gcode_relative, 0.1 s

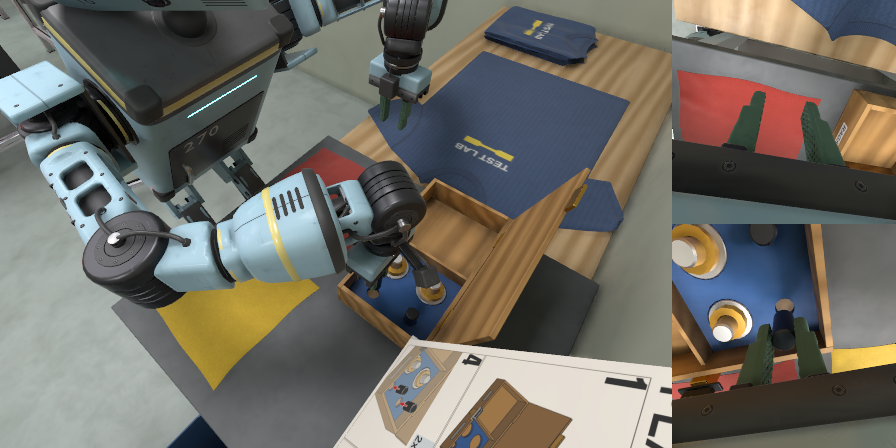R 596 -67 935, 0 0 -100, -2 -100 0, 21. L 421 235 996, 0 0 -100, 100 -1 0, 36. Base. Camera 718 -310 1464, -38 44 -81, 77 63 -2

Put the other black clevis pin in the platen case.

T1 G91 G1 X0.2 Y0.2 Z-6.1 A0.0 B0.0 C0.0 S0.0
